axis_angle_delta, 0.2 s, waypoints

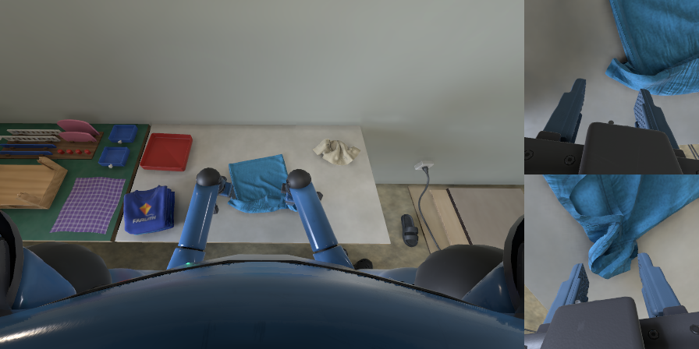R 437 -118 129, 18 -2 -98, 97 -17 18, 57. L 447 159 126, 19 -6 -98, -22 -97 1, 56. Base. Camera 94 0 964, 47 0 -88, 1 -100 0

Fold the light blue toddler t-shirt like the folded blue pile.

right position: -0.2 -0.3 -0.4; rotation: 0.09 0.26 -0.96 5.7; gripper: 5.4
left position: 0.3 -1.5 -0.6; rotation: -0.06 0.32 -0.95 7.9; gripper: 5.3
base: 0.0 0.0 0.0
